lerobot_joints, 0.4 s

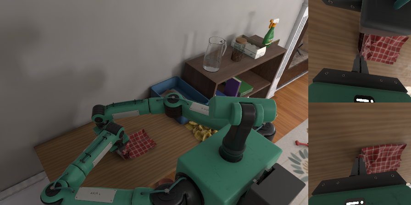R joints 86 -17 -102 39 92 -89 -124, 665 146 79, -3 -17 -99, 0 -99 17, 2. L joints 74 44 -84 111 75 -78 67, 554 148 80, 12 -17 -98, 0 -99 17, 2. Torso joints 657. Base. Camera -177 554 1158, 57 -49 -66, -62 -78 4
{"right_j1.pos": 86.1, "right_j2.pos": -17.4, "right_j3.pos": -102.1, "right_j4.pos": 38.6, "right_j5.pos": 91.9, "right_j6.pos": -88.9, "right_j7.pos": -123.7, "right_grip.pos": 2, "left_j1.pos": 73.9, "left_j2.pos": 43.9, "left_j3.pos": -83.9, "left_j4.pos": 111.2, "left_j5.pos": 74.7, "left_j6.pos": -77.8, "left_j7.pos": 67.5, "left_grip.pos": 2, "t1.pos": 657.5, "forward.pos": 0.0, "left.pos": 0.0, "turn_left.pos": 0.0}

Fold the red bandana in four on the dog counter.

{"right_j1.pos": 86.1, "right_j2.pos": -16.9, "right_j3.pos": -102.1, "right_j4.pos": 39.3, "right_j5.pos": 91.8, "right_j6.pos": -88.8, "right_j7.pos": -123.5, "right_grip.pos": 3, "left_j1.pos": 73.8, "left_j2.pos": 43.7, "left_j3.pos": -83.9, "left_j4.pos": 111.2, "left_j5.pos": 74.6, "left_j6.pos": -77.9, "left_j7.pos": 67.6, "left_grip.pos": 0, "t1.pos": 657.5, "forward.pos": 0.0, "left.pos": 0.0, "turn_left.pos": 0.0}
